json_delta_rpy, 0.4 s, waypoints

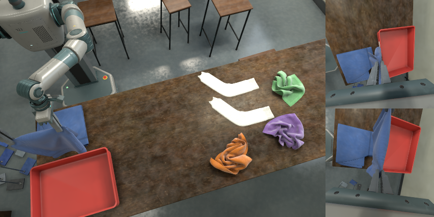R 808 -108 318, 24 9 -97, 97 0 24, 7. L 808 113 319, 25 -9 -97, 97 0 25, 7. Base. Camera 1253 529 1238, -40 8 -91, 27 96 -4

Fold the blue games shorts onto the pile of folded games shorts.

{"right": {"position": {"x": 14.1, "y": -0.5, "z": -21.1}, "rotation": {"roll": 0.0, "pitch": -0.7, "yaw": 0.0}, "grip": 0.03}, "left": {"position": {"x": 14.4, "y": -1.3, "z": -21.0}, "rotation": {"roll": 0.2, "pitch": -0.7, "yaw": 0.0}, "grip": 0.04}, "base": {"forward": 0.0, "left": -0.1, "turn_left": 0.0}}
